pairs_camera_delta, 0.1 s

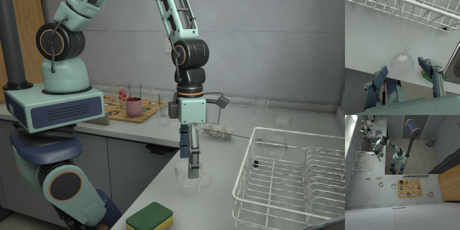R 43 124 740, 1 95 31, 15 31 -94, 100. Base. Camera 447, -1 -95 -31

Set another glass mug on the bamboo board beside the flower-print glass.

position x=+0 y=+22 z=+7 rotation rx=+0.0 ry=+0.1 rz=-0.1
